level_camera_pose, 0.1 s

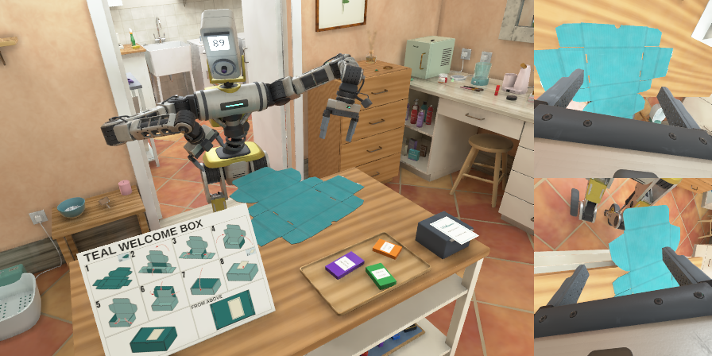R -245 589 1227, 24 85 46, 64 -50 59, 110. L 207 512 1166, -26 94 -24, -83 -34 -44, 110. Base. Camera 800, -3 49 87, 100 6 0
R439647557524585546564450559110 L552628541474594476417466456110 B500500500

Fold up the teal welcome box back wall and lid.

R439647557525585546564450559110 B504500512
